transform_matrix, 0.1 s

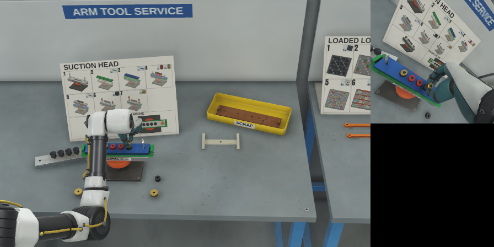R 569 -381 142, -1 0 -100, 100 -1 -1, 12, tips 15 32 124, 24 57 125, 6 60 125, -10 42 56, -22 41 51. Base. Camera -596 -686 1379, 71 6 -70, 4 -100 -5
matrix: 0.012 1.000 -0.007 0.569 1.000 -0.012 0.005 -0.381 0.005 -0.007 -1.000 0.142; gripper: 0.012; thumb: 0.015 0.032 0.124; index: 0.024 0.057 0.125; middle: 0.006 0.060 0.125; ring: -0.010 0.042 0.056; little: -0.022 0.041 0.051
base: 0.000 0.000 0.000

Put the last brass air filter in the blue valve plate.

matrix: 0.014 1.000 -0.003 0.568 1.000 -0.014 0.003 -0.381 0.003 -0.003 -1.000 0.141; gripper: 0.000; thumb: 0.016 0.043 0.120; index: 0.023 0.052 0.123; middle: 0.006 0.054 0.123; ring: -0.010 0.042 0.057; little: -0.021 0.041 0.051
